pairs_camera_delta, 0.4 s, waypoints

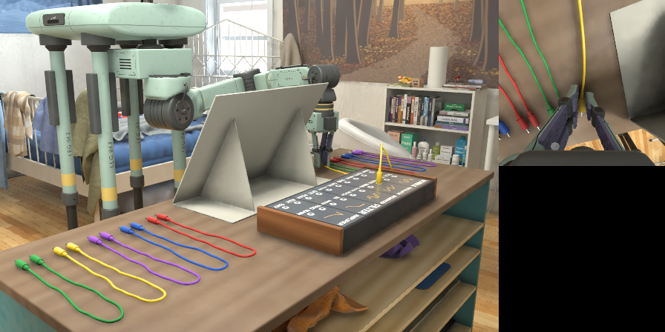R 210 -15 1451, 0 97 25, -86 13 -49, 11. Base. Camera 368, 0 -97 -24

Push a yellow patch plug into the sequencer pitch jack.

position x=+11 y=-86 z=-26 rotation rx=-1.6 ry=-20.8 rz=-6.9 grip=-1 | base forward=+0 left=+0 turn_left=+0.0
